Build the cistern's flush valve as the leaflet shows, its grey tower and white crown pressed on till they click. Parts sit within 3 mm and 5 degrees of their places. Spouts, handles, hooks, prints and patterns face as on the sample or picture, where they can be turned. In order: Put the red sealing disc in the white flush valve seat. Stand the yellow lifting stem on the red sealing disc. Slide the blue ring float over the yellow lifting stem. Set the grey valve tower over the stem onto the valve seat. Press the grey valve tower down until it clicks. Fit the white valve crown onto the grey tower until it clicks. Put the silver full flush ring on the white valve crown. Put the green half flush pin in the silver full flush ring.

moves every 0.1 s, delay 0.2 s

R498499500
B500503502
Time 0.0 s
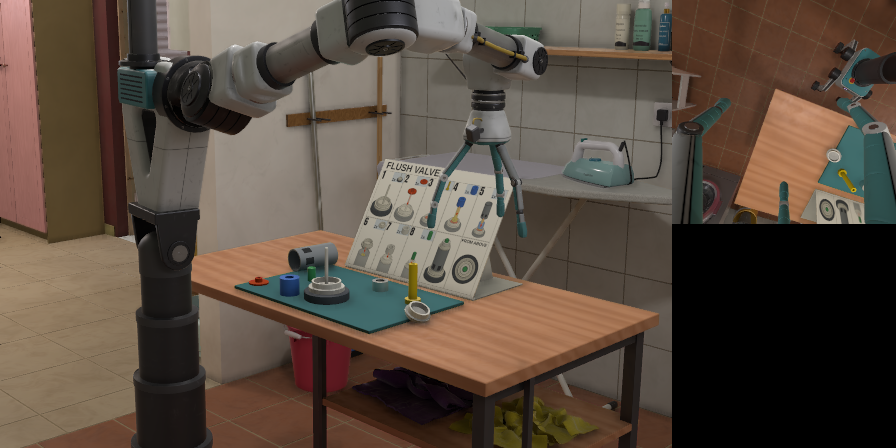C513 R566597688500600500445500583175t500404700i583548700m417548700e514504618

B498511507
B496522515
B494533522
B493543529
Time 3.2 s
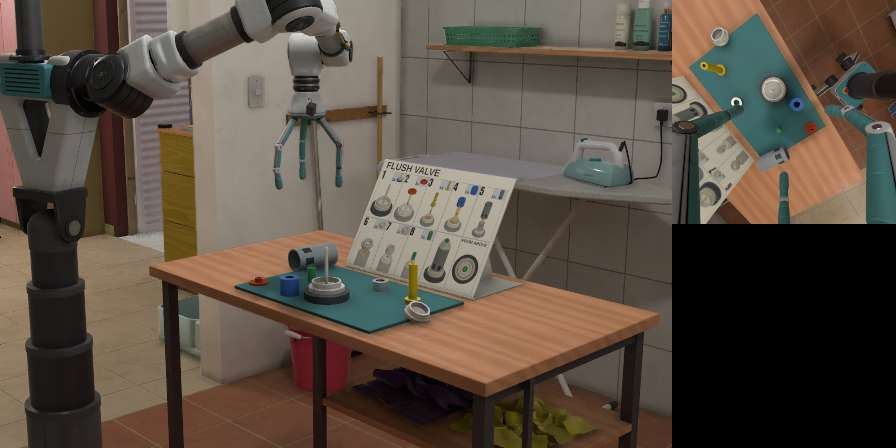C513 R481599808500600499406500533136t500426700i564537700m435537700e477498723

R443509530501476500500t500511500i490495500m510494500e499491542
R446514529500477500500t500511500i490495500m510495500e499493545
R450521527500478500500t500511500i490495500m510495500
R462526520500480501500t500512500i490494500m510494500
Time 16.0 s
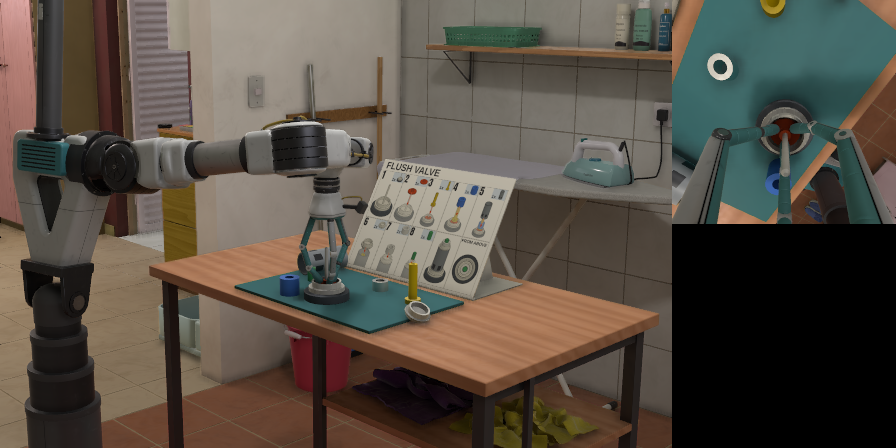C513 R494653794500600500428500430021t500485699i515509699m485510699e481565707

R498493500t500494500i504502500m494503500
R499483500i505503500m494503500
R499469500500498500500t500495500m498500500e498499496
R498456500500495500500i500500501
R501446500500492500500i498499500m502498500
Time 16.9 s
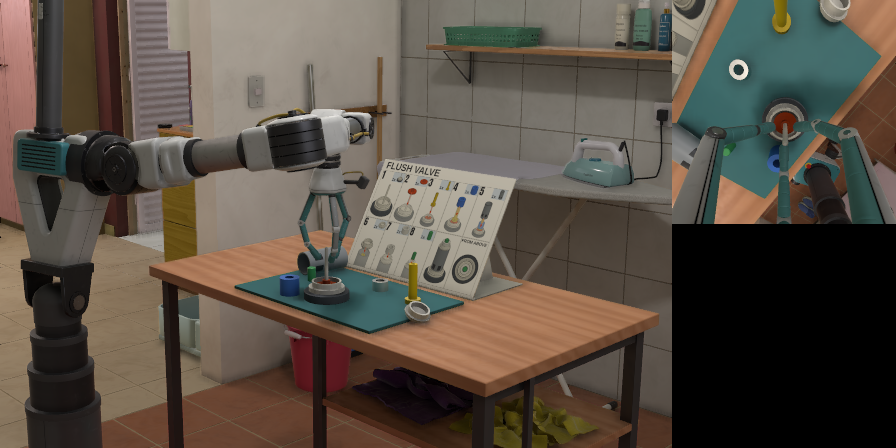C513 R495637794501600500433501426032t500478699i519512699m481511699e479561706

R560487488499489500500
R564501487499488500500
R567508487499488500500
R567512487500488499500
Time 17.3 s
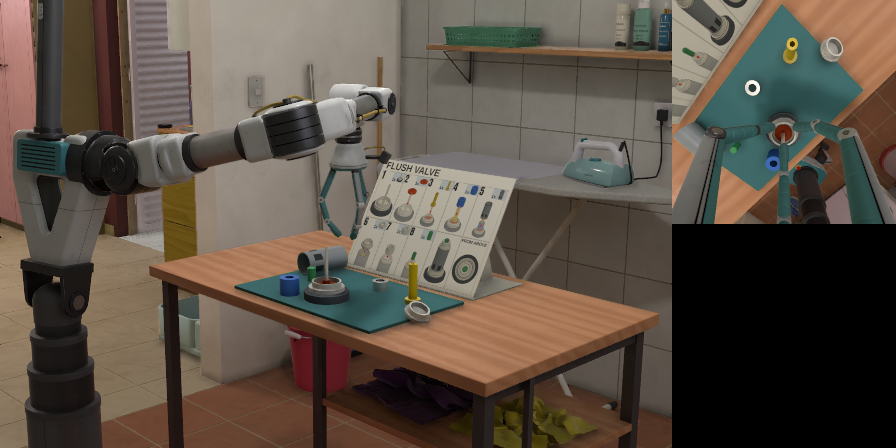C513 R509626791500600500443500418031t500478699i519511700m481511699e478556707

R565516487500488499500
R557520488500490499500
R543523491500493499500
R528520494500496498500
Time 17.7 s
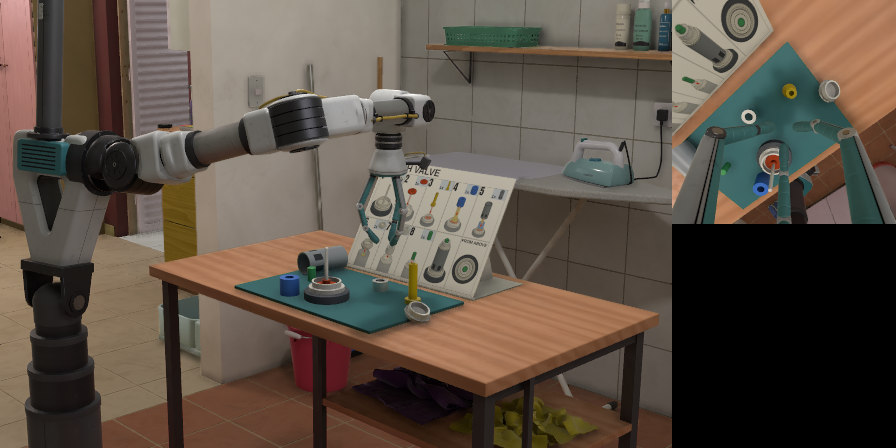C513 R530629787499600500454499411031t500478699i519511700m481511699e480554713

R514512497
R505505498
hold
hold
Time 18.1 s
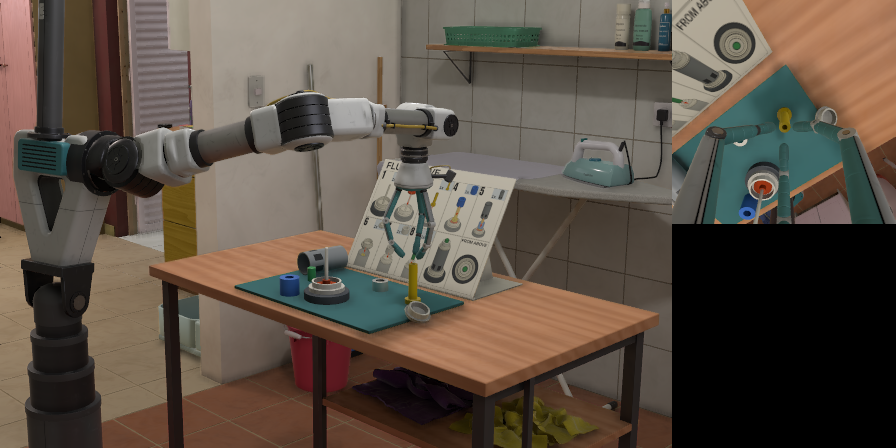C513 R542636785499600499460499409031t500478699i519511700m481511699e483554718

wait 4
R497498500
hold
hold
hold
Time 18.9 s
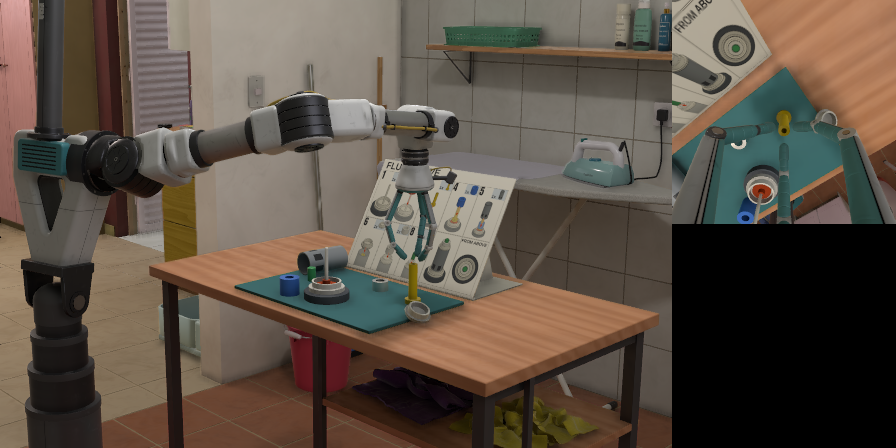C513 R542637785500600500460500408031t500478699i519511700m481511699e483554718

R497512499
R497524498501500500500t500503500i497498500m502499500
R497527498t500505500i495497500m503498500
R498519499m503498500e503513499
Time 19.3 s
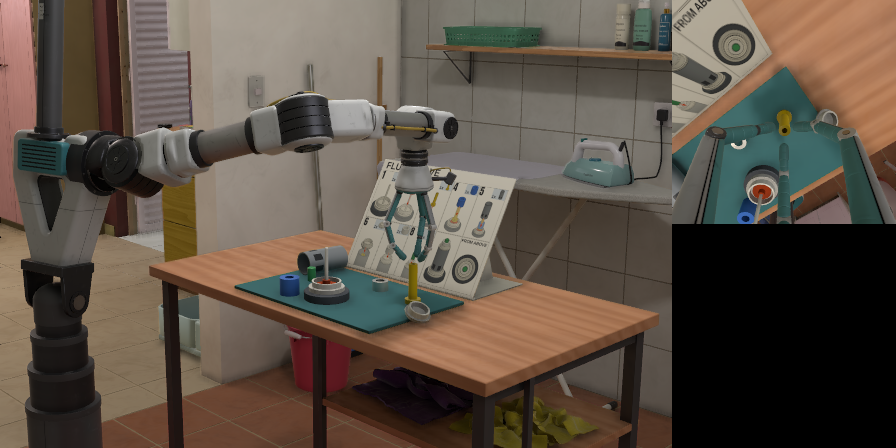C513 R542638785500600500460500408031t500478699i519511700m481511699e483554718

R498510499t500505500i495497500m503498501
Rt500505500i495497500m503498501
Rt500505500i495497500m504498500
Rt500499500i500500499m505497500
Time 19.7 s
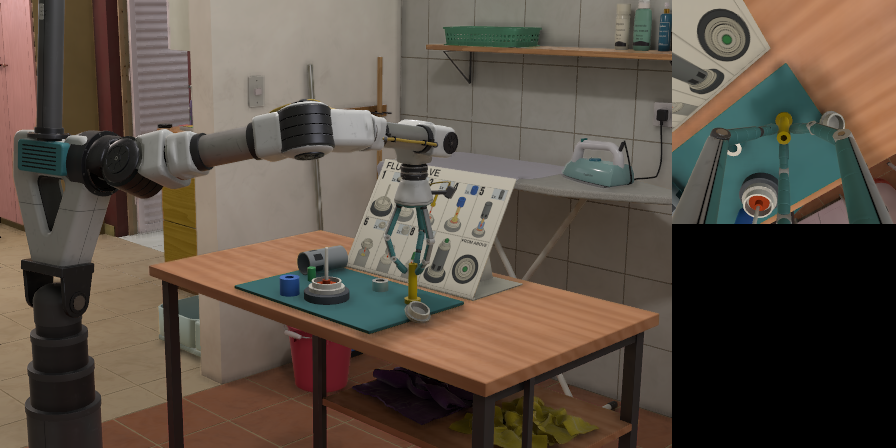C513 R542645785500600500460500408020t500484699i513508700m485509700e483558717

Rt500503499i496497498m504498498
Rt500508497i490494496m509495496
Rt500511497i487492496m510494496
Rt500510497
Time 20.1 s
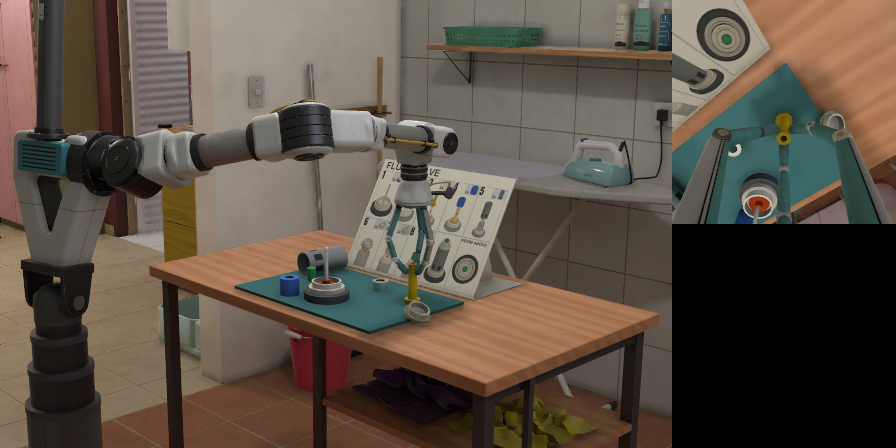C513 R542645785500600500460500408017t500485700i512507699m487507700e483558717

R498498499m511494496
R498495499
R498492500
R496483500
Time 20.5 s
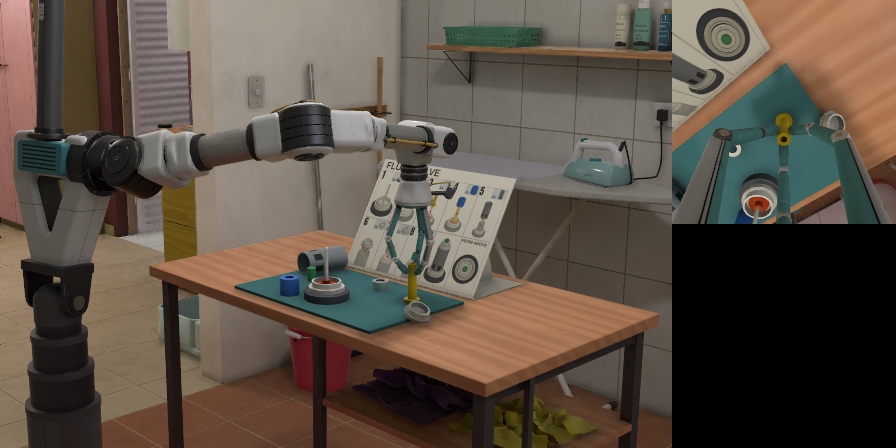C513 R542645784500600500460500408015t500487699i511507700m487507699e483558717

R491475501
R482467502
R471461504
R460457506
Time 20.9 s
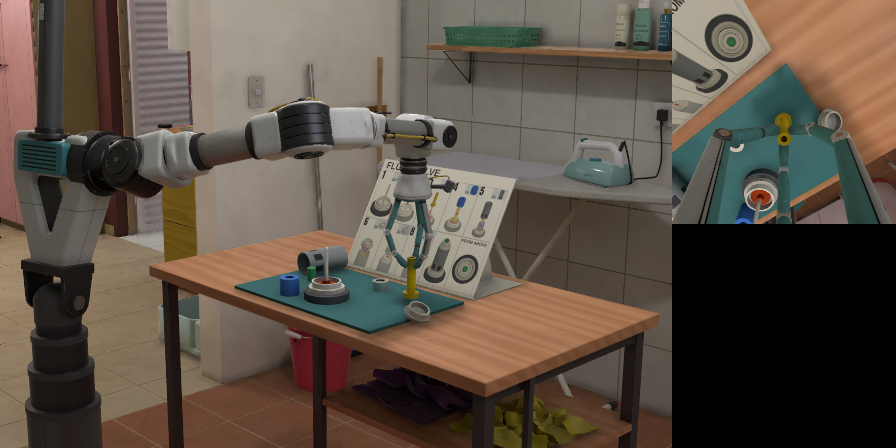C513 R541640785500600500460500408015t500487699i511507700m487507699e483557716

R452455507i490491495m512495496
R447455508
R445456508e493496488
R443458509i488491495m511494496e494495491
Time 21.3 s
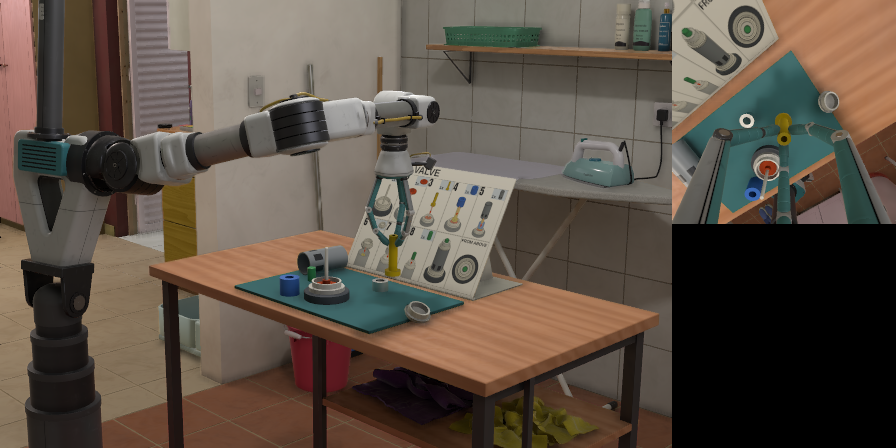C513 R529627787501600501460501408015t500487699i511507700m487507699e480555711

R441462509
R438470509
R438479509
R446492508
